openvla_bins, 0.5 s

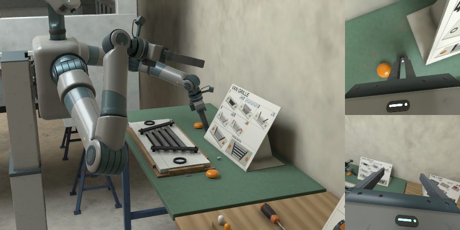R 55 -177 1493, 86 14 49, 46 23 -86, 128. L 176 70 2349, 32 88 35, 13 32 -94, 15. Base. Camera 816, -1 -95 -32

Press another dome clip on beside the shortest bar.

128 128 128 128 128 128 255 94 78 99 128 172 142 13 128 128 128
